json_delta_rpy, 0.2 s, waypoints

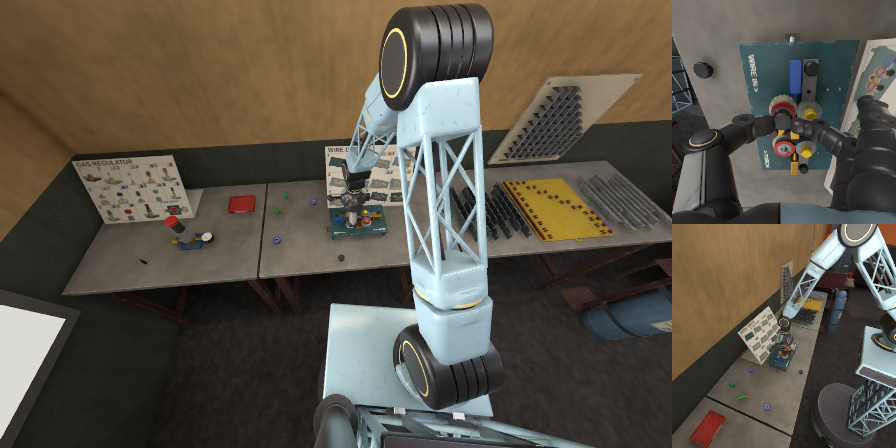R 602 183 958, -1 0 -100, 100 8 -1, 17, tips 0 -23 159, 30 102 173, 0 18 161, -30 96 176. Base. Camera 11 209 1770, 56 4 -83, 7 -100 0

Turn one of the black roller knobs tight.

{"arm": {"position": {"x": 1.3, "y": -1.6, "z": -0.7}, "rotation": {"roll": 0.1, "pitch": -0.2, "yaw": -30.1}, "grip": 0.02, "thumb": {"thumb_x": 0.0, "thumb_y": 13.8, "thumb_z": -7.7}, "index": {"index_x": 0.0, "index_y": -1.6, "index_z": 0.8}, "middle": {"middle_x": 0.0, "middle_y": -21.6, "middle_z": -12.5}, "ring": {"ring_x": 0.0, "ring_y": -0.9, "ring_z": 0.9}}}
